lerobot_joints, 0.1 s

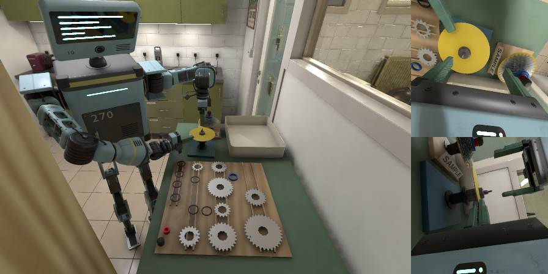R joints 86 -11 -118 84 100 28 69, 294 319 111, -2 100 0, -1 0 100, 1. L joints 88 97 -69 136 -83 95 -85, 257 414 185, 0 1 -100, -82 57 1, 110. Torso joints 506. Base. Camera 1051 -97 688, -69 46 -55, 55 84 1
{"right_j1.pos": 85.6, "right_j2.pos": -11.0, "right_j3.pos": -118.4, "right_j4.pos": 83.6, "right_j5.pos": 99.8, "right_j6.pos": 28.0, "right_j7.pos": 69.3, "right_grip.pos": 1, "left_j1.pos": 88.1, "left_j2.pos": 97.2, "left_j3.pos": -68.8, "left_j4.pos": 136.4, "left_j5.pos": -82.6, "left_j6.pos": 95.4, "left_j7.pos": -84.6, "left_grip.pos": 100, "t1.pos": 506.0, "forward.pos": 0.0, "left.pos": 0.0, "turn_left.pos": 0.0}

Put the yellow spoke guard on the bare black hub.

{"right_j1.pos": 85.3, "right_j2.pos": -11.1, "right_j3.pos": -118.5, "right_j4.pos": 83.3, "right_j5.pos": 99.2, "right_j6.pos": 28.2, "right_j7.pos": 69.7, "right_grip.pos": 0, "left_j1.pos": 88.1, "left_j2.pos": 97.2, "left_j3.pos": -68.8, "left_j4.pos": 136.4, "left_j5.pos": -82.6, "left_j6.pos": 95.4, "left_j7.pos": -84.6, "left_grip.pos": 100, "t1.pos": 506.0, "forward.pos": 0.0, "left.pos": 0.1, "turn_left.pos": 0.0}
